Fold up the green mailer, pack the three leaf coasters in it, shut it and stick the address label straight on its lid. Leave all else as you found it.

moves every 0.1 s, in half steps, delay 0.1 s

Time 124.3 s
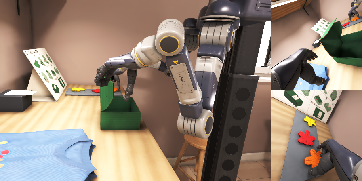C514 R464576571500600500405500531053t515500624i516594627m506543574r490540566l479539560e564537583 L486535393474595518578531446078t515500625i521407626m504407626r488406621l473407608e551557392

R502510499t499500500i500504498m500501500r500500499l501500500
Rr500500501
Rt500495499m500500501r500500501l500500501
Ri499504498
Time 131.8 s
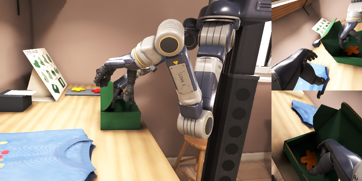C514 R489563451500600500418500442054t515500625i515594625m506543574r490540566l479539559e513532543 L485535393475595518578531446078t515500625i521407626m504407626r488406621l473407608e551557392

R520472596502510499500e534502574
R514482601500514500500e545504579
R511490603500518500500e555508576
R508492603502520499500e563510570
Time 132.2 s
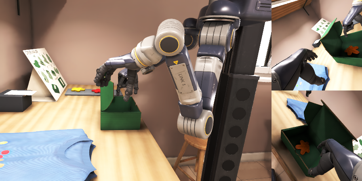C514 R493555471499600500415499448054t515499625i515594625m506543574r490540566l479539559e521533559 L485535393475595518578531446078t515500625i521407626m504407626r488406621l473407608e551557392

R502494602502522499500e568506567
R494496601502522499500e572504562
R479500597502522499500e568502552
R462502591500522500500e557498541
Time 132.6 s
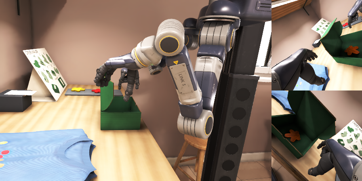C514 R493554496500600500407500464054t515499625i515594625m506543574r490540566l479539559e540534576 L485535393474595518578531446078t515500625i521407626m504407626r488406621l473407608e551557392

R449504586500522500500e545494532
R442504584500520500500
R441506582500520500500
R441506582501522502500
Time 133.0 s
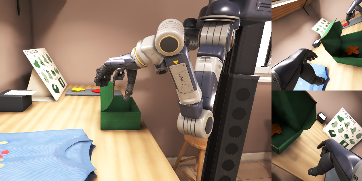C514 R481555516500600499402500480054t515499625i515594625m506543574r490540566l479539559e549533582 L485535393475595518578531446078t515500625i521407626m504407626r488406621l473407608e551557392

R441506582501522502500
R443506581500520500500e504486512
R443506581500520500500
R442506584501522502500
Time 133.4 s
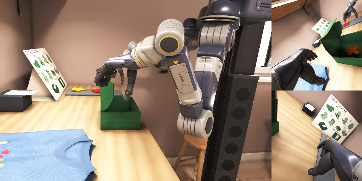C514 R469557532501600499400501494054t515499625i515594625m506543574r490540566l479539559e550532584 L485535393475595518578531446078t515500625i521407626m504407626r488406621l473407608e551557392

R443504581501522502500
R441504579501520502500e484484505
R443506581501520502500e479480505
R443506581501522502500
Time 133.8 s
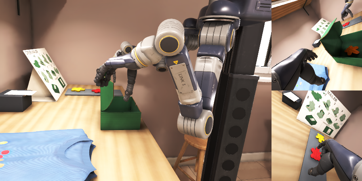C514 R454558553500600500401500512054t515499625i515594625m506543574r490540566l479539559e547528585 L485535393474595518578531446078t515500625i521407626m504407626r488406621l473407608e551557392

R459504559501516502500
R483500525
hold
hold
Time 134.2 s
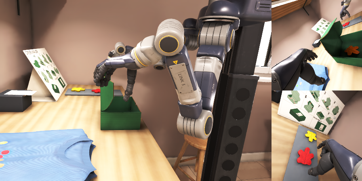C514 R447559563501600500402501521054t515499625i515594625m506543574r490540566l479539559e544527585 L485535393475595518578531446078t515500625i521407626m504407626r488406621l473407608e551557392

R502504499
R498532501
R495562504
R495566504e505522486
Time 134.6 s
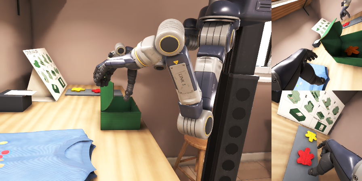C514 R446564563500600500402500521054t515499625i515594625m506543574r490540566l479539559e545530583 L485535393474595518578531446078t515500625i521407626m504407626r488406621l473407608e551558392

R498554501e505516489
R500544500e505516489
R502536499e503516490
R502520499
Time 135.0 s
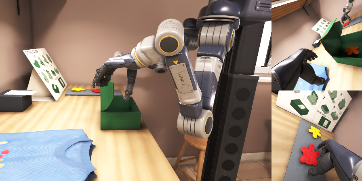C514 R445575563500600500402500521054t515499625i515594625m506543574r490540566l479539559e546533581 L485535393475595518578531446078t515500625i521407626m504407626r488406621l473407608e551557392

hold
hold
R503498500
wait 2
Rt500507500i500491500
